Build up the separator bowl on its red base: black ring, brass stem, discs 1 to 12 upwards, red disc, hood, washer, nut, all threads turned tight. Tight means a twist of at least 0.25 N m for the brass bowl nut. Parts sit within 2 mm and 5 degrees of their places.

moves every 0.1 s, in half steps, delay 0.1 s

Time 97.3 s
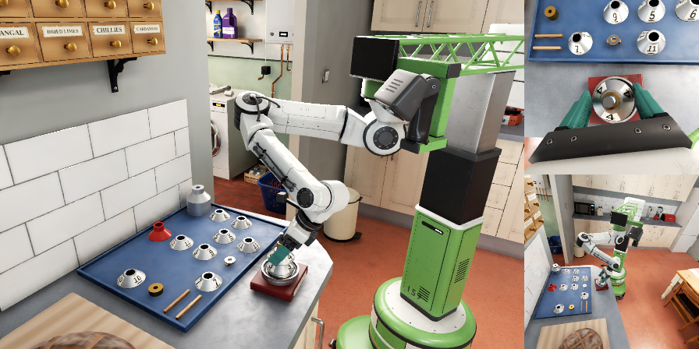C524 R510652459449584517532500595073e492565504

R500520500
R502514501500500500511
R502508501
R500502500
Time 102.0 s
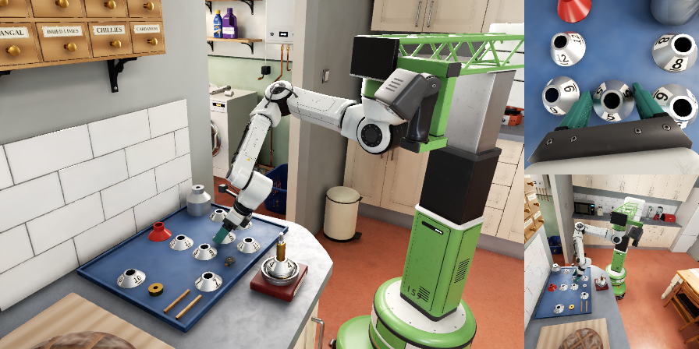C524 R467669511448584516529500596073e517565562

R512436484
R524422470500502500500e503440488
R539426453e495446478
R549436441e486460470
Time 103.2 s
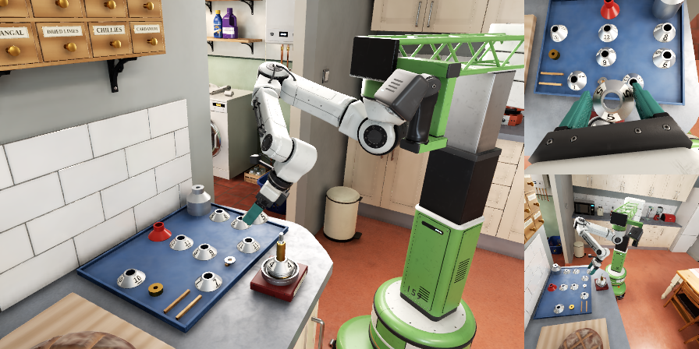C524 R494631479448584517531500595073e508548544

R561480425
R561496425e457510376
R550524439e466512384
R534548460e474528413
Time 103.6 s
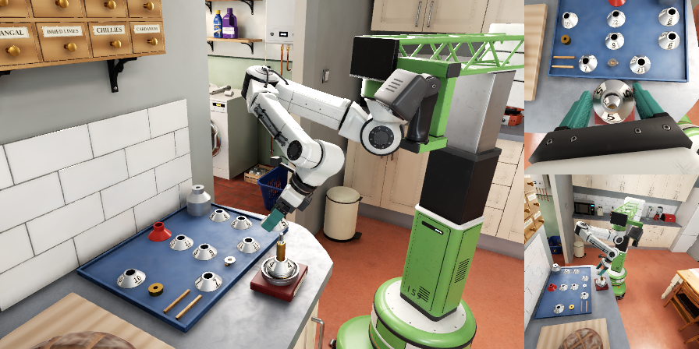C524 R507628463448584517532500595073e498548521

R517554480e481540451
R506546494e488536478
R500526500
hold
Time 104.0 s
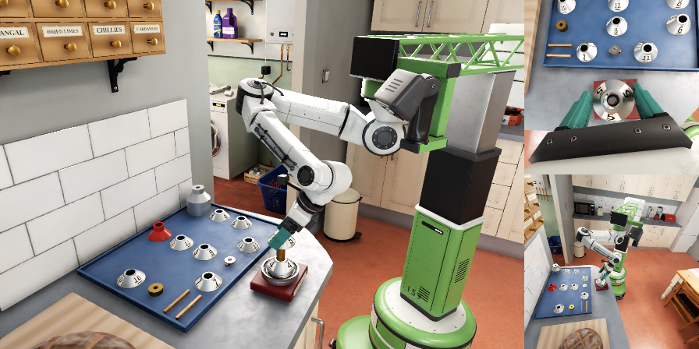C524 R510639459448584517532500595073e494555508

R500500500
hold
R500502500
R500512500
R500526500
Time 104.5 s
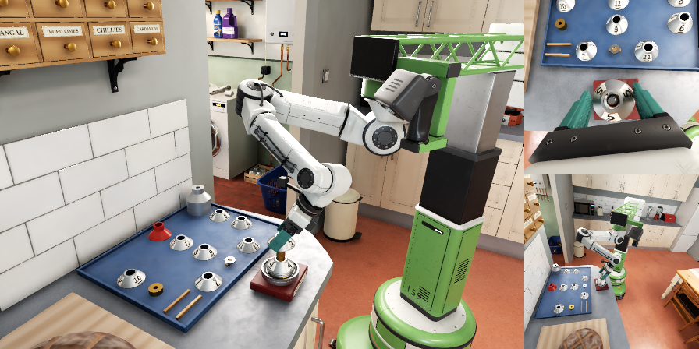C524 R510640459448584517532500595073e494556508

R500544500
R502556501
R502554501
R501546498
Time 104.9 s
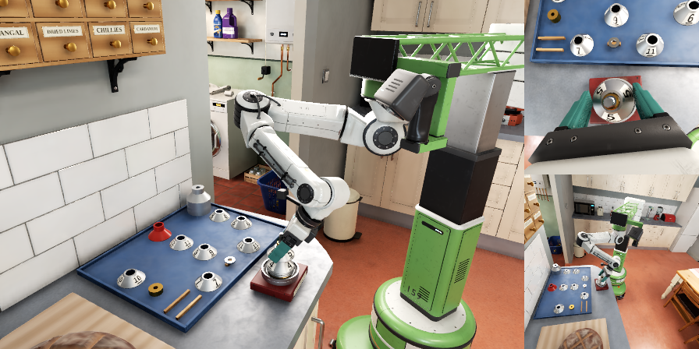C524 R510650459448584517532500595073e492563506

R501532498
R500520500501500498510
R502510501
hold
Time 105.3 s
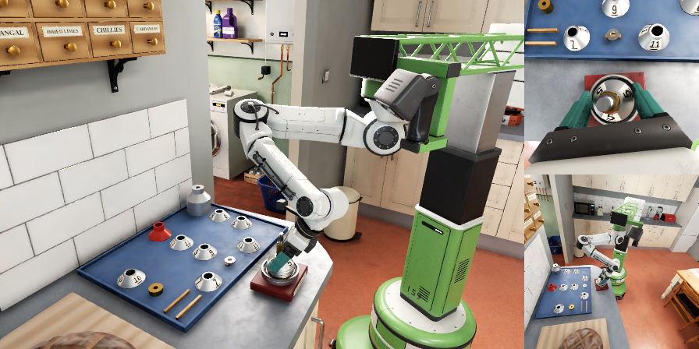C524 R510656459449584518532500595073e492569504

hold
hold
hold
R500476500
R500450500
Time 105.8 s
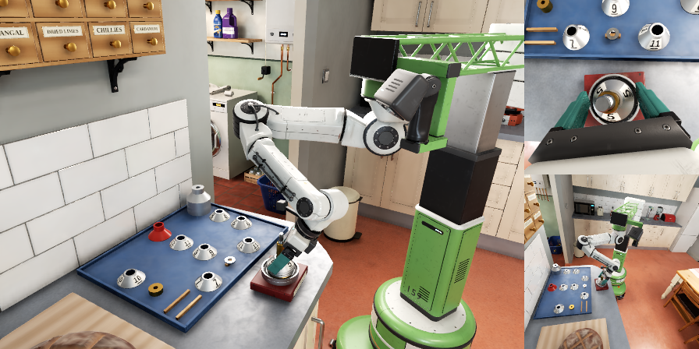C524 R510656459449584518532499595083e492568505

R499420502e510430514
R497402508e516416531
R486410534500494500500
R474434564500486500500
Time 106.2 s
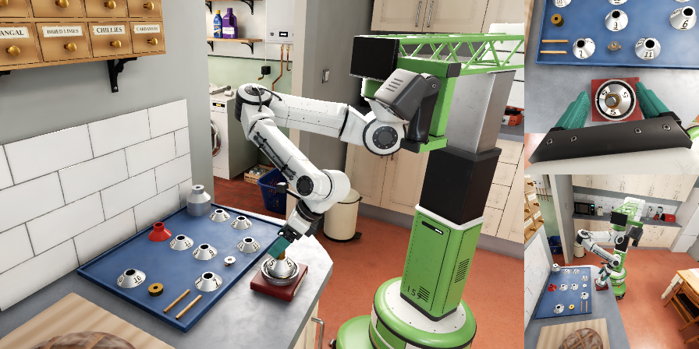C524 R510641460449584517532500595083e493556508

R462468587500480500500e556460655
R458500597500478500500e571496674
R459522599499478502500
R460530598499476502500
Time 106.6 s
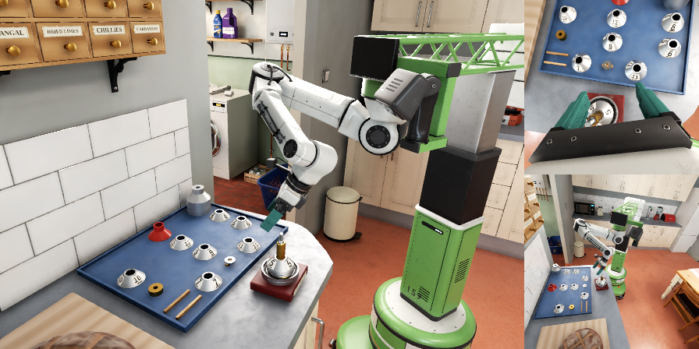C524 R503633476447584511519500598083e505547539

R460536598500476500500e613516639
R460540598500478500500e617520623
R461542596500480500500e610508592
R462540594500478500500e611514579
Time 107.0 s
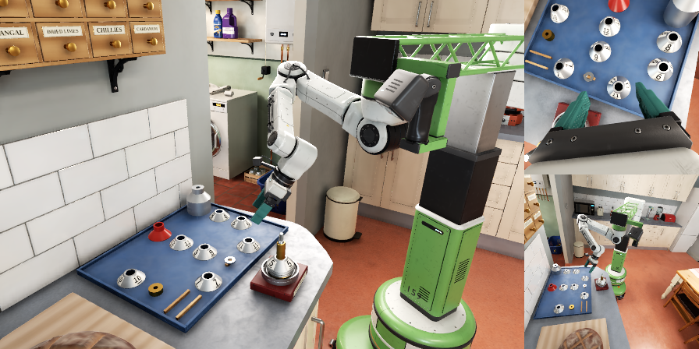C524 R494641497446584501502500600083e528550568

R459540595500478500500e598510559
R459542595500478500500
R461542593500478500500e556496523
R465540589499478502500e546508521
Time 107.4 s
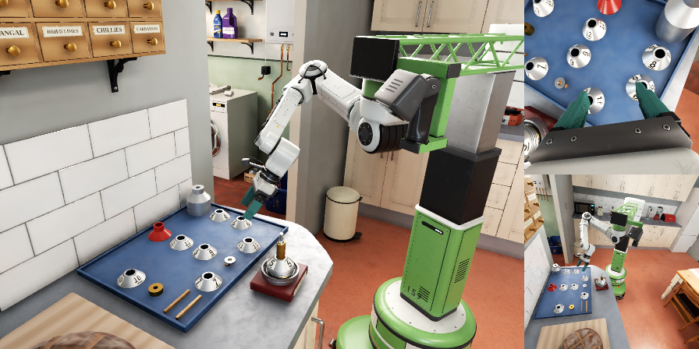C524 R485651520447584492484500599083e550550582

R475540562499484502500e527526517
R486540534
R494526513500496500500
hold
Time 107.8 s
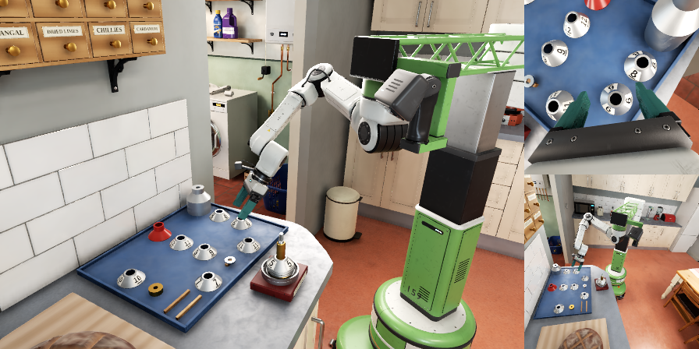C524 R480659531447584486475500597083e554554584

R501500498
hold
hold
hold
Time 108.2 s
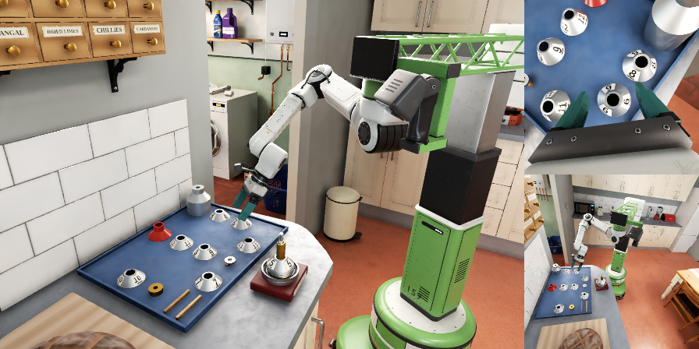C524 R480660532447584486474500597083e553555584

R501514498
R501530498
R500536500
R500534500
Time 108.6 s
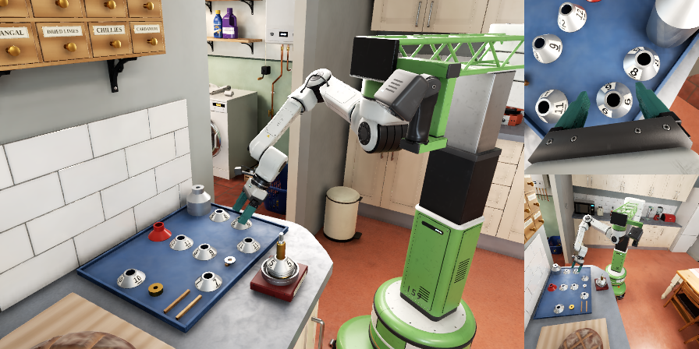C524 R480664531448584486474500597083e553559585

R500528500
R500522500
hold
hold
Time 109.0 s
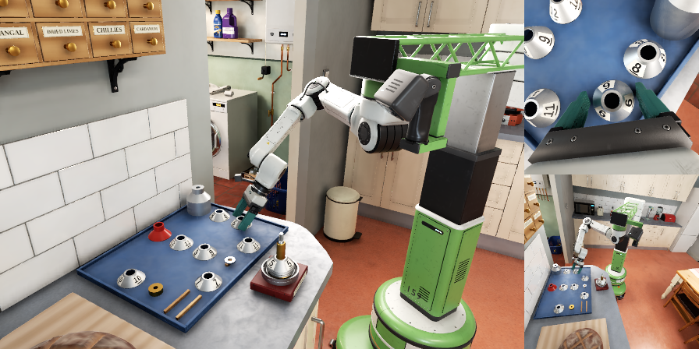C524 R480670532447584486474500597083e553566586

R500502500500502500485
hold
R500502500500500500500
hold
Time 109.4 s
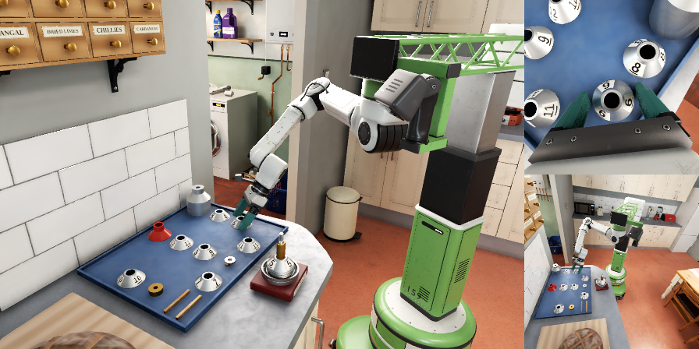C524 R480670532447584486475500597081e554566586

hold
hold
R499490497e495486497
R499468497e496462495
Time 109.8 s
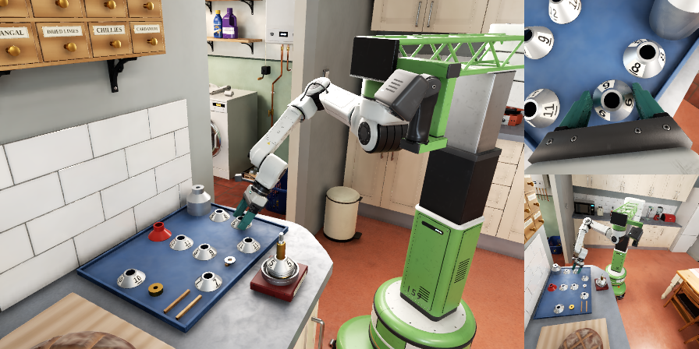C524 R480669532447584486475500597073e554566586

R505442484500504500500e503454495
R516424463500508500500e511458497
R525426440500514500500e506478499
R533436421500518500500e484504495
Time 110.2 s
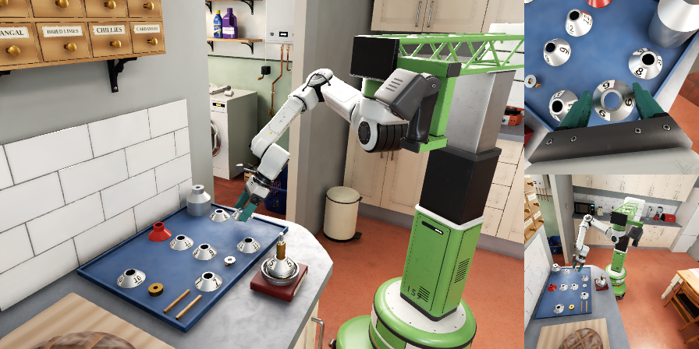C524 R482657526447584488479500598073e554558585

R536444412500520500500e459520486
R537446410500520500500e440520479
R537448410500522500500e416518464
R537450410500522500500e398516448
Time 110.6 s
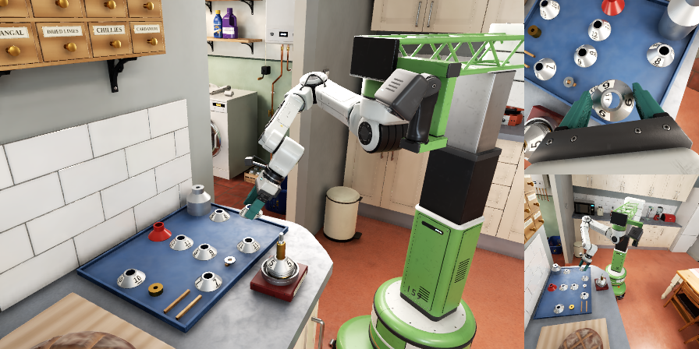C524 R490644508446584496493500600073e547560583

R537450410500520500500e384508425
R536448412501520498500
R537452410501522498500
R539458407500522500500e377498357
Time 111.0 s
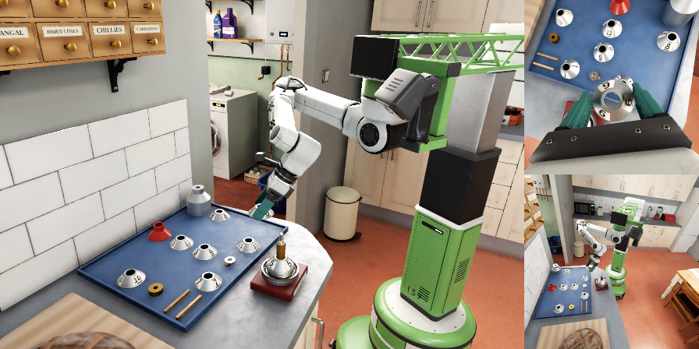C524 R498633488446584505509500600073e524562568

R542468403502522501500e386466332
R543478402502524501500e408438308
R538502408500522500500e439442315
R529532426500518500500e460488350
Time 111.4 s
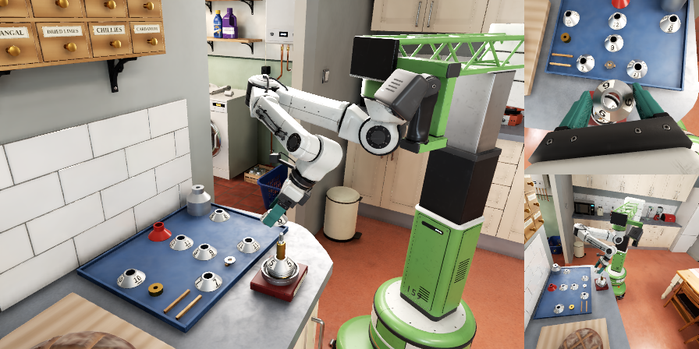C524 R507628468447584514526500597073e500556533

R521550452498512499500e473530403
R511554479
R503542495
hold
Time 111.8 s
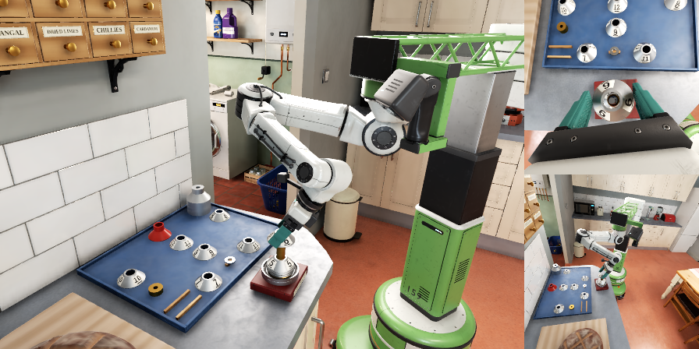C524 R510638459449584518533500595073e493558510

R500504500
hold
hold
R500512500
R501526498
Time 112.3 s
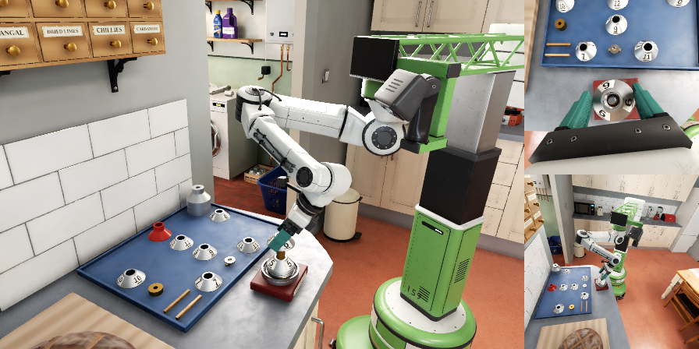C524 R510639459449584517532500595073e493560510

R501542498
R502552501
R502552501
R500542500
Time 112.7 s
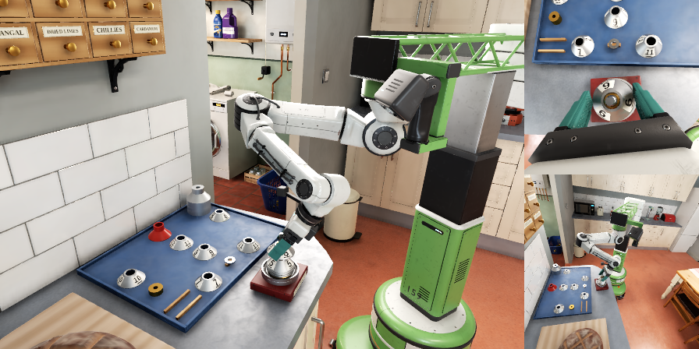C524 R510649459449584517532500595073e492569508

R500530500
R502520501500500500510
hold
R500502500
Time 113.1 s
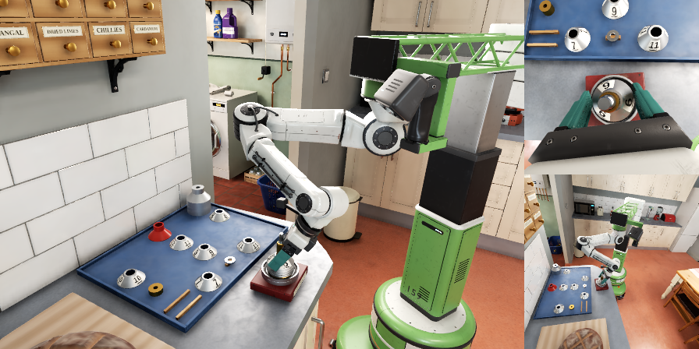C524 R510655459449584517532500595073e492572507

hold
hold
hold
R500478500
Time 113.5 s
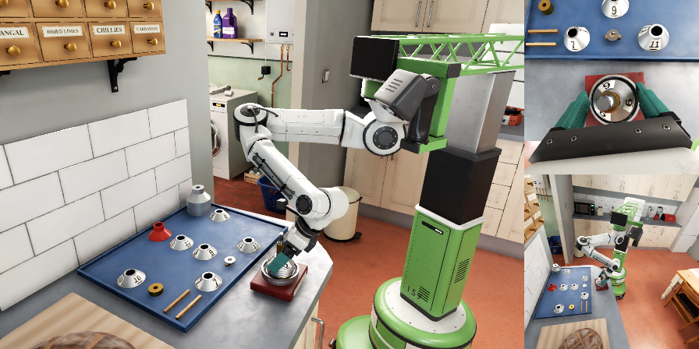C524 R510655459449584517532500595083e492573507

R497452501
R482430498500494500500
R460424496500486500500
R429448493500474500500
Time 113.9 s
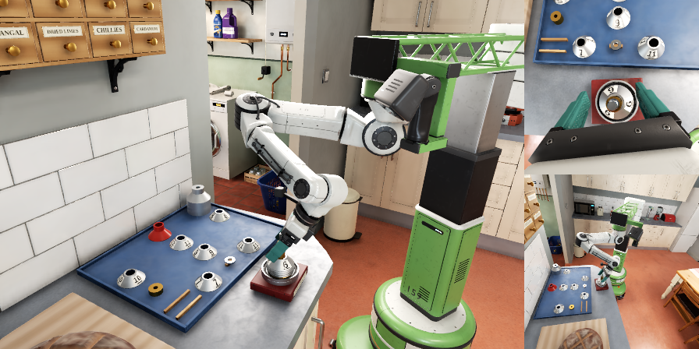C524 R508644459448584516529500596083e492565510

R405482490500466500500e525450570
R394512488500464500500
R396530489500464500500
R399542489499464502500
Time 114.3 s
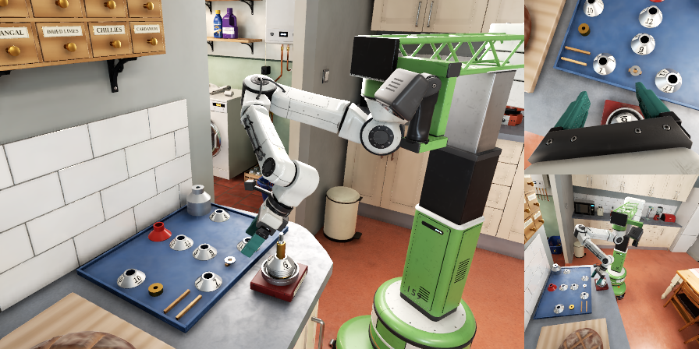C524 R488642457446584504506500600083e497555523

R403550489499464502500
R405554490500466500500e503524521
R414554491500470500500e500526512
R440550493499478502500e497530505
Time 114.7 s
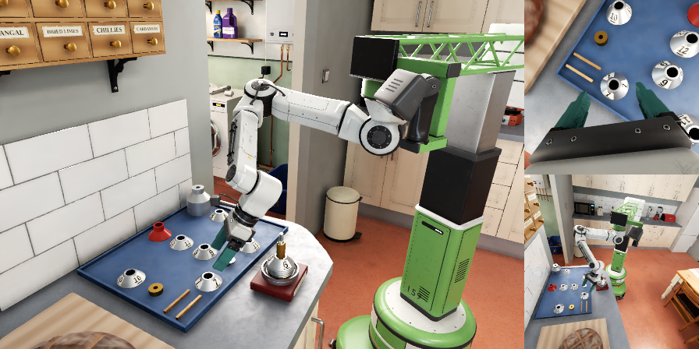C524 R467652454447584490481499598083e498559531

R469546497497488501500
R489530498498494499500
hold
hold
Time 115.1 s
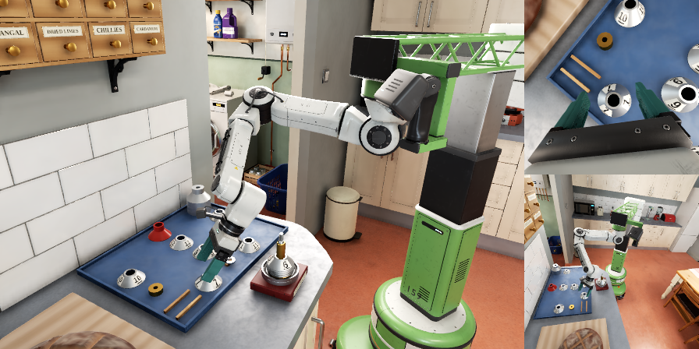C524 R460660454448584485472500596083e498565531

hold
hold
R500516500
R500532500
R502538501
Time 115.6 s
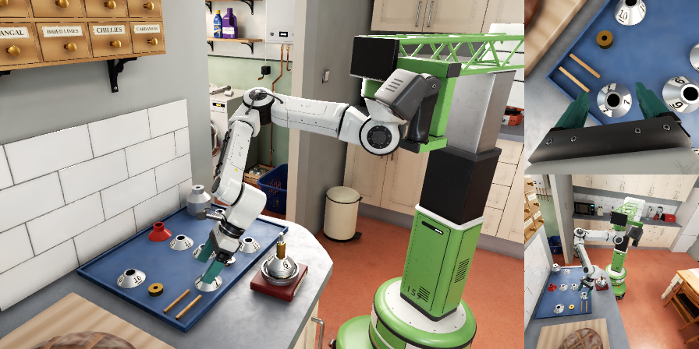C524 R461662454448584485472500596083e498566531

R502532501
R501528498
R501522498
R502512501
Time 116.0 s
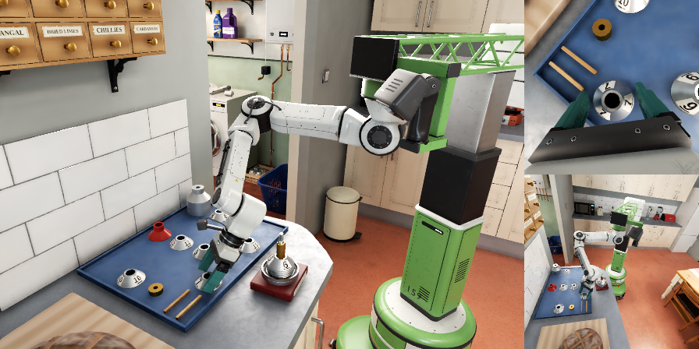C524 R461669453448584485473500596083e497572531

hold
hold
R499504502500500500485
hold
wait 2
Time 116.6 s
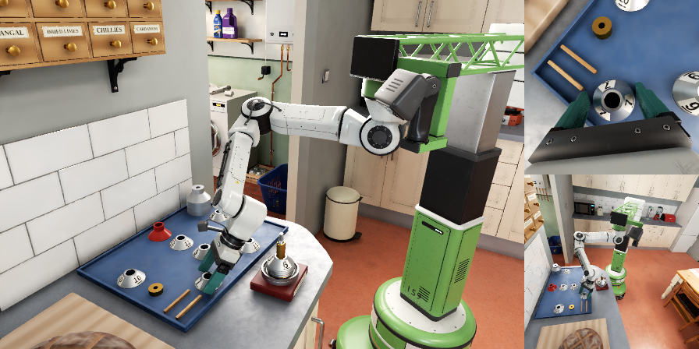C524 R461670454447584485472500596080e497573530

hold
hold
R502500501
R502482501e499480494
R504456500500502500500
